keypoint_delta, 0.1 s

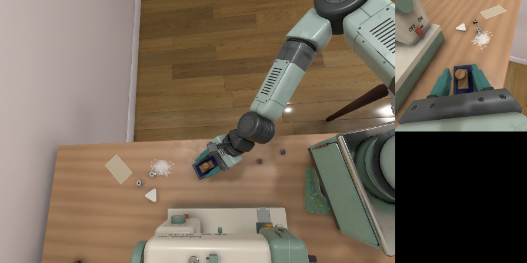R -48 654 37, -65 65 -40, -53 0 85, 50. Camera 710, -11 97 23, 99 11 0

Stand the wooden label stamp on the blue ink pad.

R500498501500500499500500499
